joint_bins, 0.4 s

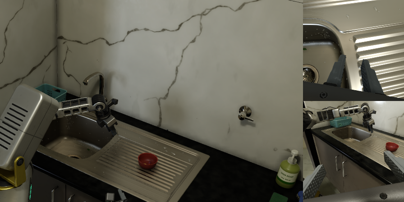R joints 42 29 -8 121 -68 83 -40, 348 -67 1080, -8 97 -22, 96 14 26, 110. L joints 44 83 -31 87 -109 81 29, 453 581 915, 36 22 -90, 48 -88 -2, 30. Torso joints 314. Camera 223 -1062 2021, 21 85 -48, 98 -19 10

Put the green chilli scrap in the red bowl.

128 128 128 128 128 128 128 255 86 170 94 116 165 46 123 69 128
